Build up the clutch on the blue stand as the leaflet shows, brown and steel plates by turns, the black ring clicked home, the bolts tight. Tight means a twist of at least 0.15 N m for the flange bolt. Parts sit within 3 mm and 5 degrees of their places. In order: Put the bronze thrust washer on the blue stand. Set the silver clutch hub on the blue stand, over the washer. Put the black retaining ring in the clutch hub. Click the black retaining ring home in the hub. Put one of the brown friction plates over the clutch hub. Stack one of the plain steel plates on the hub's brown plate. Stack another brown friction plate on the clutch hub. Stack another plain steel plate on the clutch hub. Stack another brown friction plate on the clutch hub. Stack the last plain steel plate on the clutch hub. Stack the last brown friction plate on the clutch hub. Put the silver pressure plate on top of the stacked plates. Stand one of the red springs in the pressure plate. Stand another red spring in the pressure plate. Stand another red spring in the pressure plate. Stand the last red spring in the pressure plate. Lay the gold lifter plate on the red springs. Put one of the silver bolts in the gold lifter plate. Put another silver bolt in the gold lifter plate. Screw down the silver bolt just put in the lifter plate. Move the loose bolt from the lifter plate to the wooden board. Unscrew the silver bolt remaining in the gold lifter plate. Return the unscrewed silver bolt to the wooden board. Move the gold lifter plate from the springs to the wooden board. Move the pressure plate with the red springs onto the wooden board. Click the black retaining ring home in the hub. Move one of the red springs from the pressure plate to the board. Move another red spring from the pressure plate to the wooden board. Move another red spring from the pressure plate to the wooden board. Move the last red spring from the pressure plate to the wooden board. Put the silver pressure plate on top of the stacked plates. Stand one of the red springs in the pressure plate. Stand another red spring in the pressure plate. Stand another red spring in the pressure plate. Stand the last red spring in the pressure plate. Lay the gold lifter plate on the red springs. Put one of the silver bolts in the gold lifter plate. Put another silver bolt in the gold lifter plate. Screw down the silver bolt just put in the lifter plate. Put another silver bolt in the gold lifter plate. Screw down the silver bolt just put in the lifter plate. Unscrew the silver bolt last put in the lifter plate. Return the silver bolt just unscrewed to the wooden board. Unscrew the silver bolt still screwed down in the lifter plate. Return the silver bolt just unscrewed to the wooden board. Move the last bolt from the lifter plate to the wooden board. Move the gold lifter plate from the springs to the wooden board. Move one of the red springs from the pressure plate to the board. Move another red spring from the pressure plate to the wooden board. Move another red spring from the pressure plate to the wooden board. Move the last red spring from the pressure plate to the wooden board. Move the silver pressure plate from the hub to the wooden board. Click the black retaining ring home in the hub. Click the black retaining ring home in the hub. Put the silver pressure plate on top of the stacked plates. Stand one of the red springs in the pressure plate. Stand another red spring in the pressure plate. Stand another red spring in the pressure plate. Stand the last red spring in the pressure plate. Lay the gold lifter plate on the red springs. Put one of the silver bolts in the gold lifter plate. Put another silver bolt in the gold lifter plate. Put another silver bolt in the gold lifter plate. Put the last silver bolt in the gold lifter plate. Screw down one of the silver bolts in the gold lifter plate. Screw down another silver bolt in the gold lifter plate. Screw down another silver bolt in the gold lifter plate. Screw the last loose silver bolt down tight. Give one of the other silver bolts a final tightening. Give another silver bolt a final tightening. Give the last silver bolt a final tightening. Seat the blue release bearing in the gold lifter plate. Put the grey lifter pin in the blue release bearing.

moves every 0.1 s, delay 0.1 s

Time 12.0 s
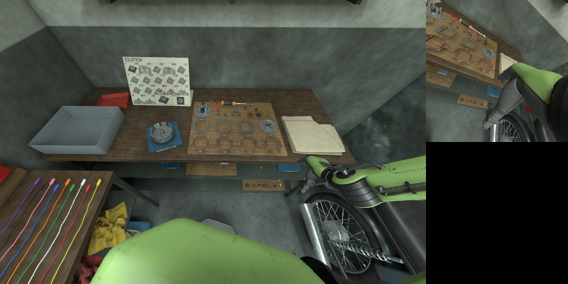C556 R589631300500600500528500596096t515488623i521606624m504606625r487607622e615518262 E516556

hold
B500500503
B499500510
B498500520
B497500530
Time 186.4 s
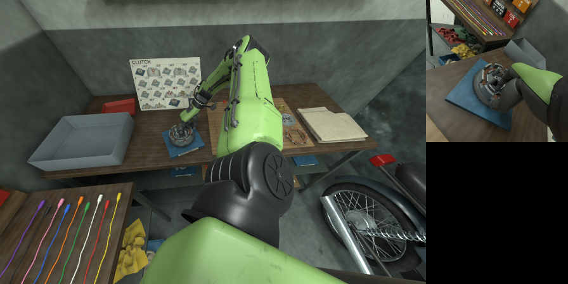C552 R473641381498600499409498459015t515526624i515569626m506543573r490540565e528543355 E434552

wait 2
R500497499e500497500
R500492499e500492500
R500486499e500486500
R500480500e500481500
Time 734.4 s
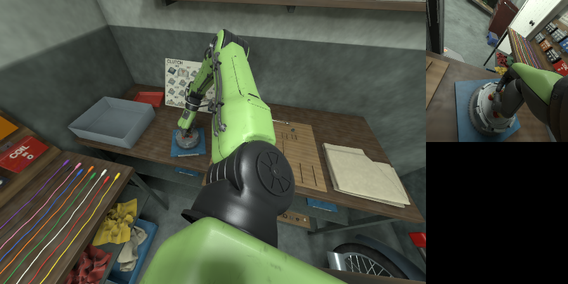C552 R473642373500600504442504419000t517536606i519557608m506544570r490542562e513540355 E434552

Rt498509497
Rt498509497i500492497
hold
Rt496500499i503499499
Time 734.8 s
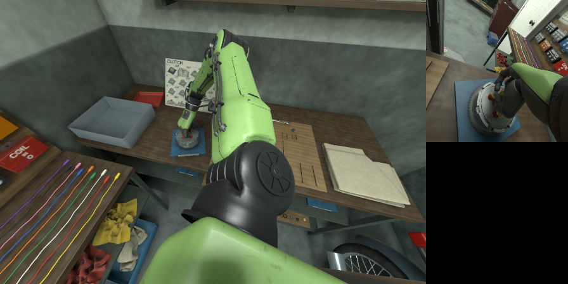C552 R473642373501600504442504419000t513537607i523555608m506544570r490542562e513540355 E434552

Rt495498499i504502499
Rt497497499
Rt501497500i500505501
Rt505496500i494505500
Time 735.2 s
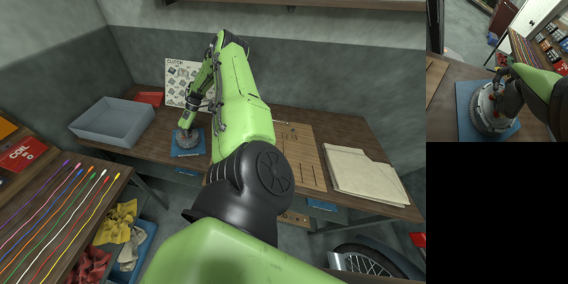C552 R473642373501600504442504419000t509537605i527556607m506544570r490542562e513540355 E434552

Rt509497500i491504500
Rt508498500i493501500
Rt505501499i497497499
Rt502505498i500493498
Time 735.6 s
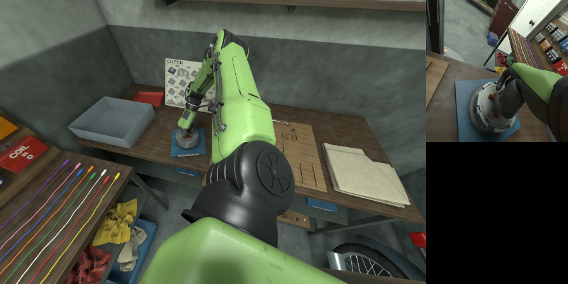C552 R473642373501600504442504419005t517533605i519561608m506544570r490542562e514540355 E434552

Rt500508498i501490498
Rt499507499i501492498
Rt498507498
hold
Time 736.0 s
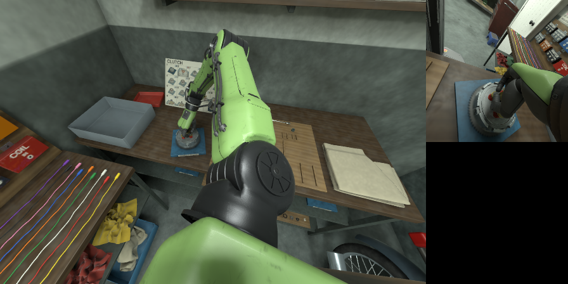C552 R473642373500600504442504419001t518535606i519556608m506544570r490542562e513540355 E434552

Rt498508496i502493496
Rt498508496
Rt497509496i502492496
hold
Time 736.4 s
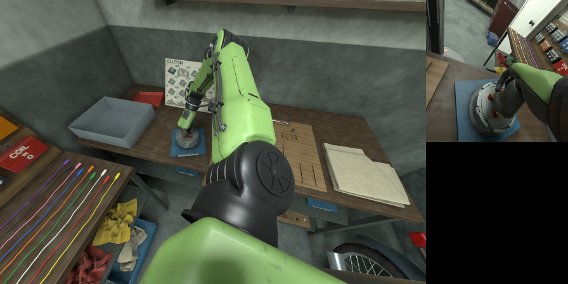C552 R473642373501600504442504419000t516535606i521556608m506544570r490542562e513540355 E434552

Ri501492497
Rt500509497i500492497
Rt498501500i503499500
Rt496499500i504502500
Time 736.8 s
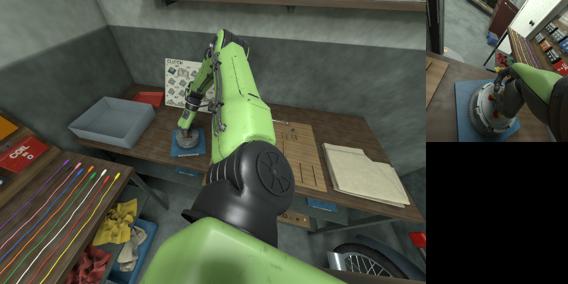C552 R473642373500600504442504419000t512537606i524554608m506544570r490542562e513540355 E434552

Rt496498499i504503500
Rt499497499i501504500
Rt503496500i496504500
Rt508497500i492504500
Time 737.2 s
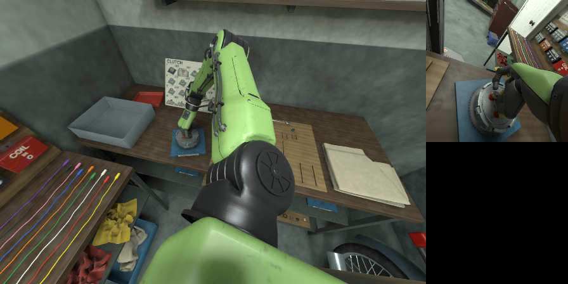C552 R473642373500600504442504419001t509535605i527558608m506544570r490542562e513540355 E434552

Rt509498500i492503500
Rt506500500i495499500
Rt502504499i498495499
Rt501507498i501491497
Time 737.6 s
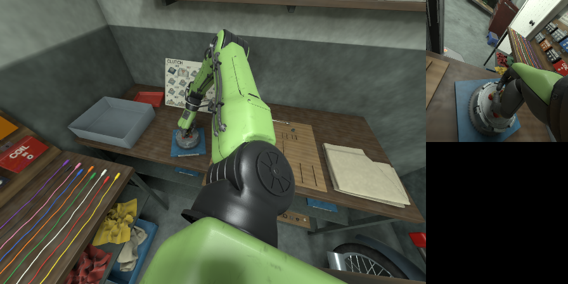C552 R473642373501600504442504419004t519533605i519560608m506544570r490542562e513540355 E434552

Rt499508498i501491497
hold
Rt498507498
Rt498507497i502492496
hold
Rt498508496i503492496
